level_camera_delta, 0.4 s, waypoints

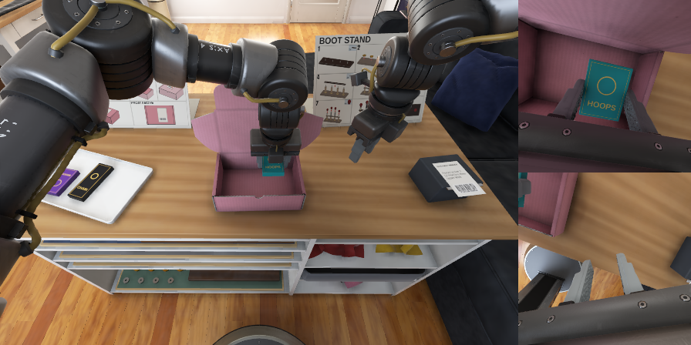R 229 382 380, 0 100 9, 81 -5 59, 35. L 36 469 426, 0 97 24, 100 0 2, 55. Base. Head 0 50. Camera 583, 0 77 64, 100 0 0

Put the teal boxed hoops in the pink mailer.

R501500500 L501574503500500500497 B500500500
